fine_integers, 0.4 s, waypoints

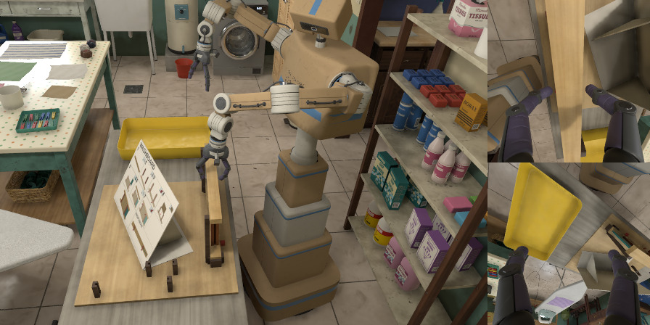R 423 -299 396, 19 6 -98, -26 97 1, 126, tips 0 -74 146, 0 74 147. L 513 176 245, 12 -3 -99, 96 -25 13, 53, tips 0 35 146, 0 -34 146. Base. Camera 854 1249 1173, -32 -73 -61, -93 37 4
42288,-29933,39594,-3843,29185,473,12610,0,-7441,14611,0,7367,14673,51322,17582,24460,24057,18580,1177,5286,0,3532,14580,0,-3414,14610,0,0,0

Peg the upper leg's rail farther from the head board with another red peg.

42266,-29939,39610,-3840,29184,464,12610,0,-7436,14613,0,7360,14675,51030,17714,27116,24186,18087,1485,4547,0,3053,14580,0,-3081,14608,1,-9,2
